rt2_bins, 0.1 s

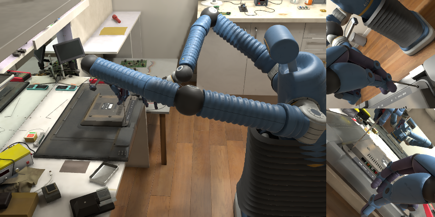R 767 -15 87, 34 4 -94, 93 13 34, 35, tips 15 17 144, 24 66 142, 7 66 142, -8 32 70. L 906 103 173, 3 -18 -98, 97 23 -1, 0, tips 16 -48 143, 24 -38 141, 7 -46 142, -9 -36 58. Camera 533 1428 952, 10 -85 -52, -99 -10 -3

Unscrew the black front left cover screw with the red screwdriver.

0 128 128 128 128 128 128 179 128 128 128 128 128 128 128 128 128 128 128 128 128 128 127 128 128 128 255 128 128 128 128 128 128 128 128 128 128 128 128
